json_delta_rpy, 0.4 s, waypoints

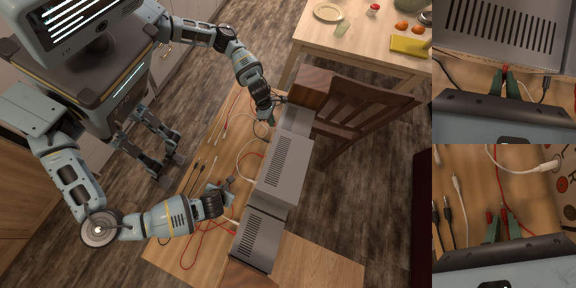R 574 -125 19, 1 50 -87, 100 -2 0, 18. L 654 255 46, 48 1 -87, 2 -100 0, 10. Base. Camera 641 -306 844, -21 39 -90, 90 43 -2

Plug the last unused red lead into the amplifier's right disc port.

{"right": {"position": {"x": 1.6, "y": 4.4, "z": -4.1}, "rotation": {"roll": 0.0, "pitch": 0.1, "yaw": 0.0}}, "left": {"position": {"x": 9.5, "y": 1.2, "z": -0.1}, "rotation": {"roll": 0.0, "pitch": -1.4, "yaw": 0.1}, "grip": 0.00}}
